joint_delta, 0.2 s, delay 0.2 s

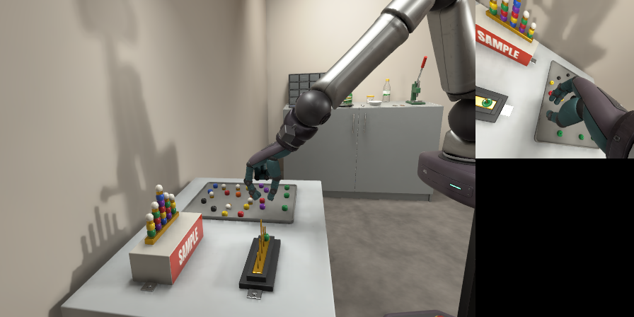R joints -20 33 -11 100 -44 23 76, 607 47 77, 0 0 -100, 89 -46 0, 19, tips 15 30 125, 23 64 125, 7 64 125, -10 40 66, -21 39 59. Torso joints 634. Base. Camera 691 768 365, -3 -96 -26, -100 5 -5

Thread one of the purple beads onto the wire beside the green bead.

R490539419495524536611501t500500500i500500500m500500500r500501499l500500499 B500500500
